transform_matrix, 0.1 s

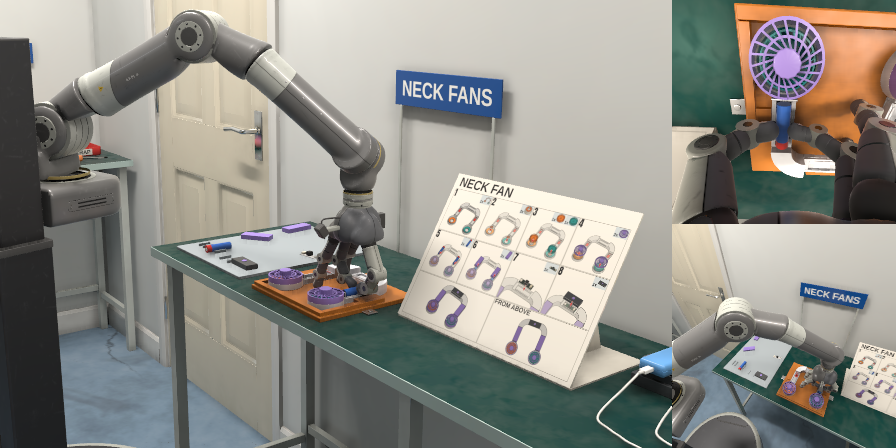R 330 -608 828, 0 0 -100, 26 97 0, 10, tips 0 -18 159, 30 95 176, 0 15 160, -30 95 176. Camera -985 -1645 1378, 75 62 -24, 64 -77 1
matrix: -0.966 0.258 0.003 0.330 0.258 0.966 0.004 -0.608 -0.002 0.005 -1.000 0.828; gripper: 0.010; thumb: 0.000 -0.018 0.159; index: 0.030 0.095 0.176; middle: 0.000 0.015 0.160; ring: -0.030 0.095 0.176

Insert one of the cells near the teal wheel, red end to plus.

matrix: -0.964 0.267 -0.004 0.330 0.267 0.964 -0.002 -0.608 0.003 -0.003 -1.000 0.826; gripper: 0.000; thumb: 0.000 -0.014 0.156; middle: 0.000 0.007 0.156; ring: -0.030 0.095 0.175
